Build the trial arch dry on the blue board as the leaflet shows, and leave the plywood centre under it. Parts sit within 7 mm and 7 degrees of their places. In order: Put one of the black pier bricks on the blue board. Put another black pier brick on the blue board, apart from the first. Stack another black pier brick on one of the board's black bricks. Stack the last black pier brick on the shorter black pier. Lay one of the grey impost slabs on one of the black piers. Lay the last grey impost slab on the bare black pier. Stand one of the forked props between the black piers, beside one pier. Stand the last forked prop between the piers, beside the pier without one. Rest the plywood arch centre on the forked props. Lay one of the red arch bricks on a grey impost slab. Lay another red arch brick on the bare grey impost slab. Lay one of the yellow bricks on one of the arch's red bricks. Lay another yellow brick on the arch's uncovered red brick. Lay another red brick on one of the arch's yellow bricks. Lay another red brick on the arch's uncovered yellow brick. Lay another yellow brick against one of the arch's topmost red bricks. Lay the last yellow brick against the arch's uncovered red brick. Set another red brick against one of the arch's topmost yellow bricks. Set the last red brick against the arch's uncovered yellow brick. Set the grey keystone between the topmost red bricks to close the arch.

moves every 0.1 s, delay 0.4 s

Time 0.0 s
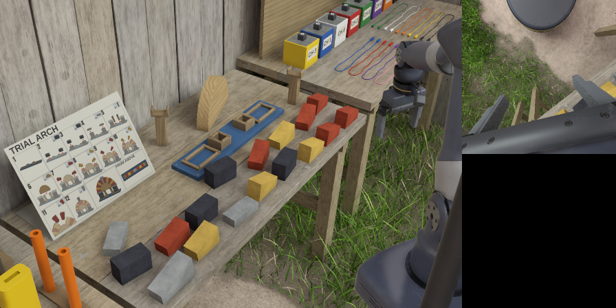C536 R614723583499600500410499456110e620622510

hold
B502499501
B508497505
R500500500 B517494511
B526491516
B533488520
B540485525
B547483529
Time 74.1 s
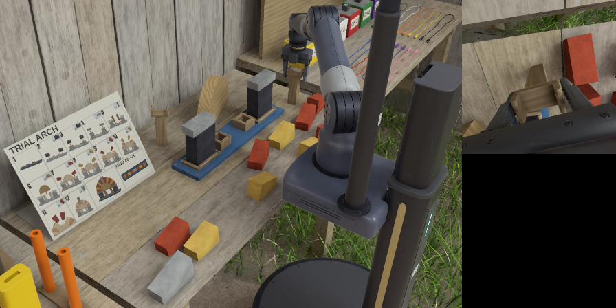C536 R562773749499600499589500454068e571680673

hold
R500494499
R500488498
R500479494
R498471488
R495465479
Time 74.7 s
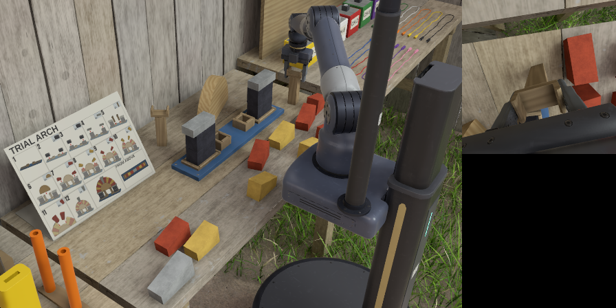C536 R562772749499600499589500454062e571680673

R493462469500501500500
R490461463500502500500
R488463461500503500500
R486466461
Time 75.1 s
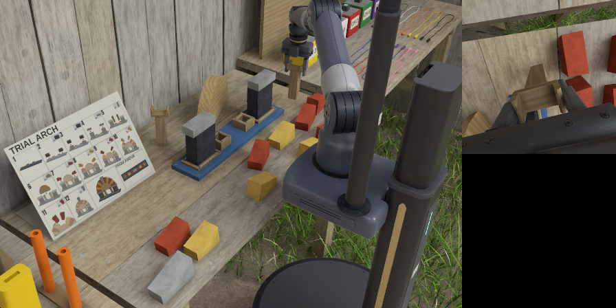C536 R561763746499600499589501454062e571672670

R484466461499502500500
R481466460499503500500
R478468461
R474469462500502500500
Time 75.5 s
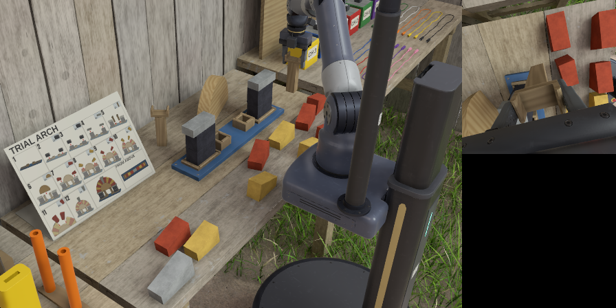C536 R557747730499600500587501451062e569652657

R471471464500503500500
R466473466
R462478470499502501500
R456488477499502501500
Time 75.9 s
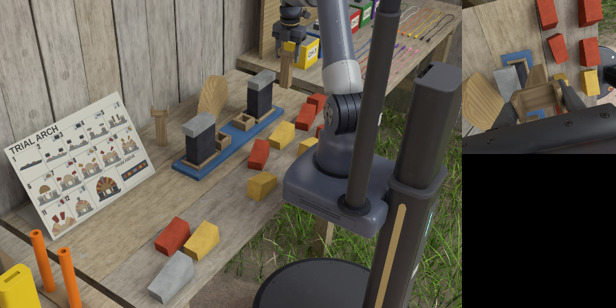C536 R548733713499600500586500448062e567637642

R453500485500503500500
R457517494
R464532501500502501500
R474542504500502501500
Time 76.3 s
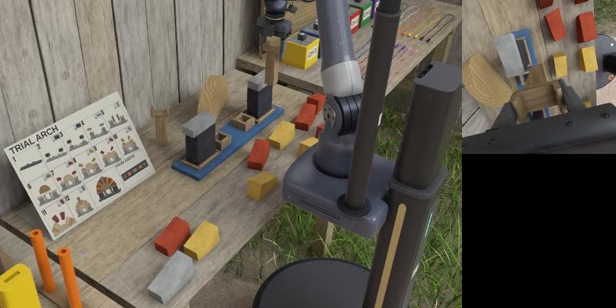C536 R532723699499600499584500445062e563630629

R484546505500502500500
R492546503
R497541502500501501500
R500530500
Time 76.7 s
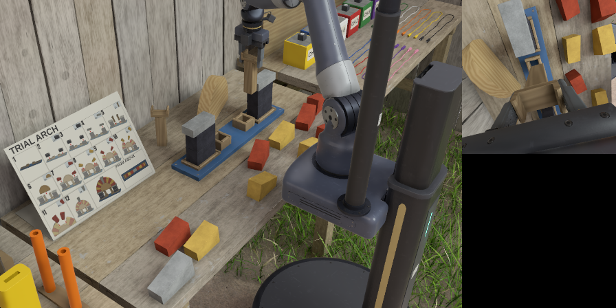C536 R515733697499600499582500442062e554634632

R501520500
R501509499
hold
hold
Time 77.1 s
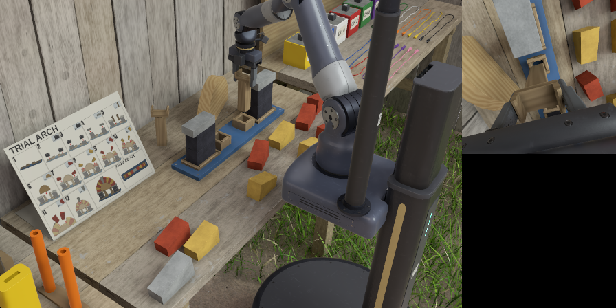C536 R511752699499600499580500441062e547642640

hold
hold
hold
R501499500
hold
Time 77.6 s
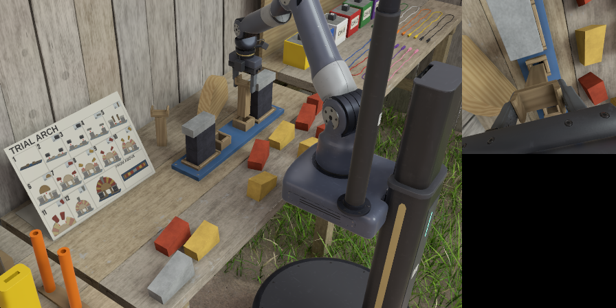C536 R511756699499600499580500441062e546645643

R501499500
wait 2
R501503499
R501507499
R501508499
R501508499
R500508500
R500506500
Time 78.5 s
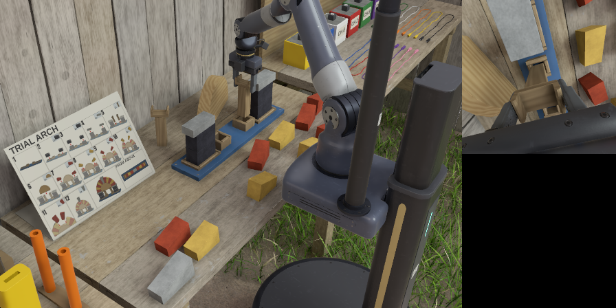C536 R511756699499600499580500441062e546645643

R501503499
hold
hold
hold
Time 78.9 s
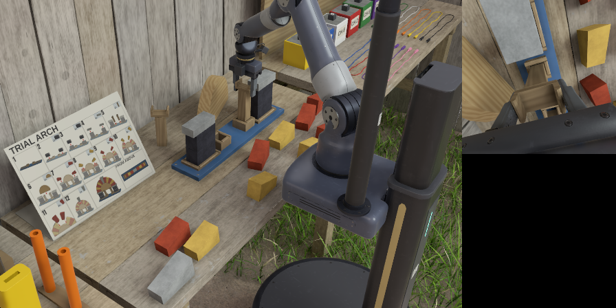C536 R511760699499600499580500441062e545647644

R500505500
R500511500
R501513499
R501511499
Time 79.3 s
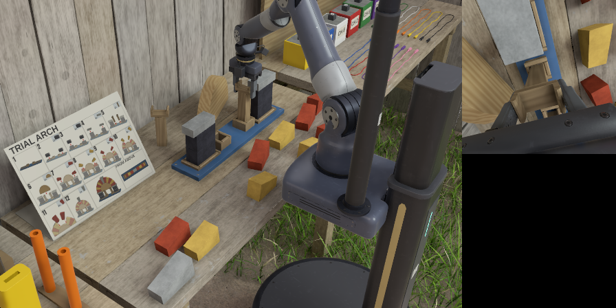C536 R511761699499600499580500441062e545647645

R501508500
R501505500
hold
hold
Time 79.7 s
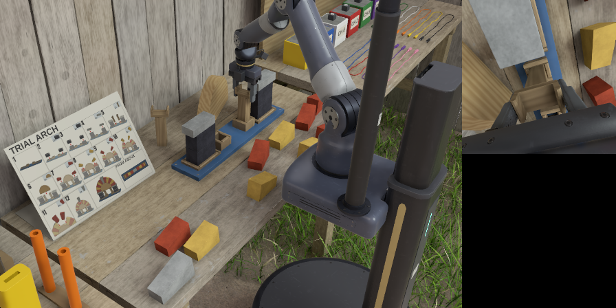C536 R511766699499600499580500441062e544649646

R500499499
hold
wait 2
R501499500500500500516
hold
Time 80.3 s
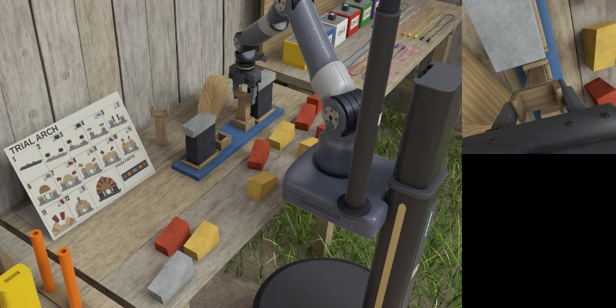C536 R511768699499600499580500441062e543651647

hold
hold
hold
hold
hold
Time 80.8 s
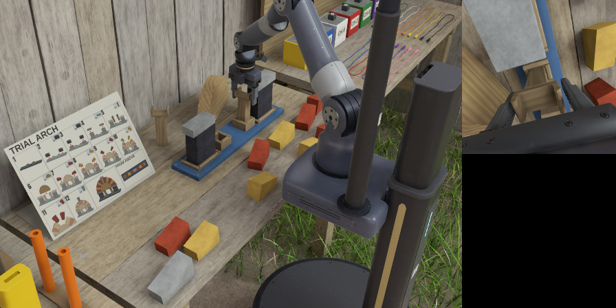C536 R511768699499600499580500441078e543651647

R501495499
R501489499
R501479499
R500470500
R499462499
R495460498500499500500
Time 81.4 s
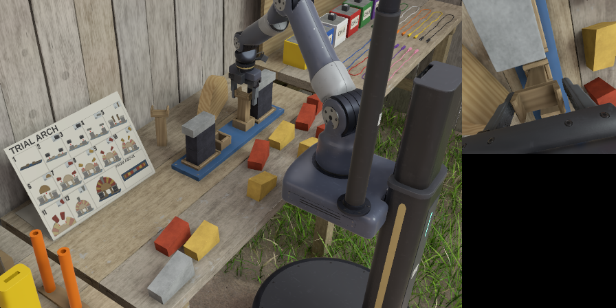C536 R511767699499600499580500441078e544651647

R483467494500496500500
R469476490500492500503
R458486486500489500500
R452493483500488500500
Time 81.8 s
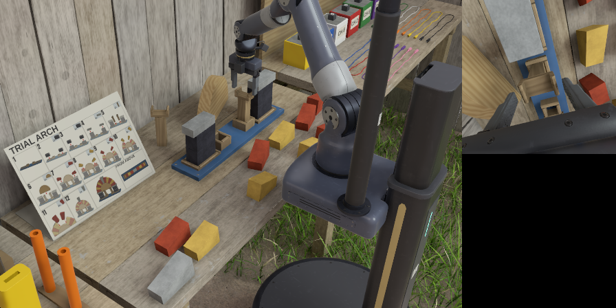C536 R511755699499600499580500441078e546645642

R450499483500488500500
R448502483500487500500
R450505483500487500500
R450507483500487500500
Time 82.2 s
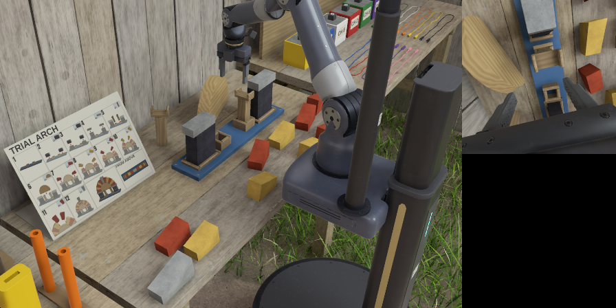C536 R499744695499600499586500450081e542642637

R450508484500487501500
R451509484500487501500
R453510484500488501500
R453512484500488501500
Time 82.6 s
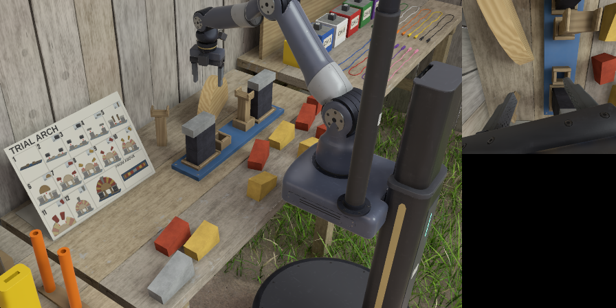C536 R476745688500600499594500467081e530649635

R458514486500490500500
R464514488500492500500
R476514492500496501500
R487512495500498501500
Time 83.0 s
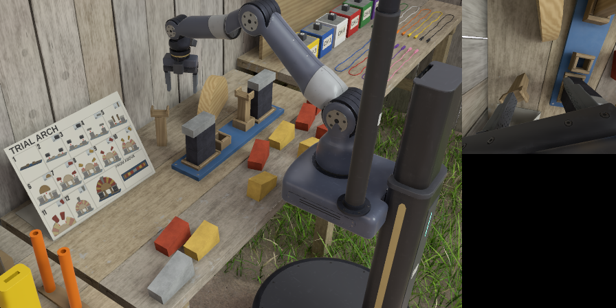C536 R454749681500600499599500487081e518661634

R495506498
R499501500
hold
hold
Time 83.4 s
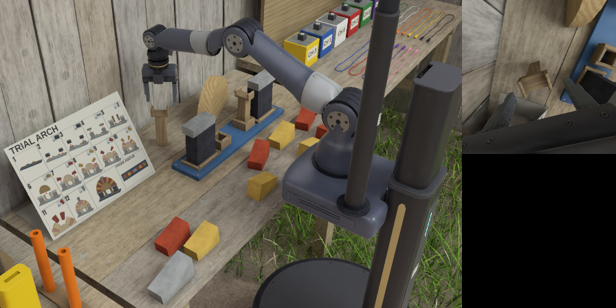C536 R439755676501600499600499498081e508676633

hold
hold
hold
R502499500
hold
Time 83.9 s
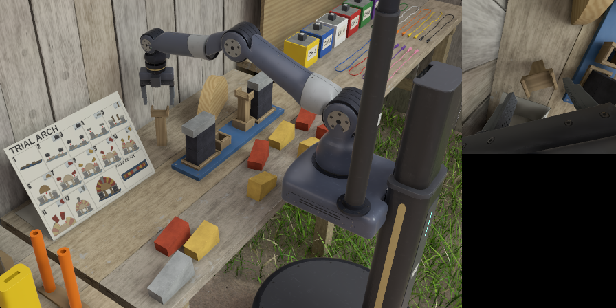C536 R437757675500600499600500499081e507678633

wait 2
R501507500
R501515500
R501522499
R501525499
R501523500
